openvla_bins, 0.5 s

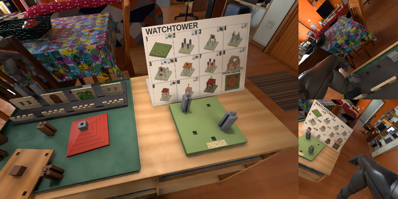R 477 -18 133, 6 67 74, -5 -74 67, 96, tips 15 -12 123, 21 106 124, 4 106 125, -13 107 122, -28 104 102. L -484 -90 503, 6 67 74, 18 72 -67, 39, tips 15 -20 124, 24 -74 126, 6 -73 126, -10 -40 66, -21 -39 60. Base. Camera 421, -6 -67 -74

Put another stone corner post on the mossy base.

128 128 128 128 128 128 255 128 128 128 128 128 128 128 128 128 128 128 128 128 128 128 116 130 135 128 128 128 103 128 128 128 128 128 128 128 128 128 128 128 128 128 128 128 128 128 128
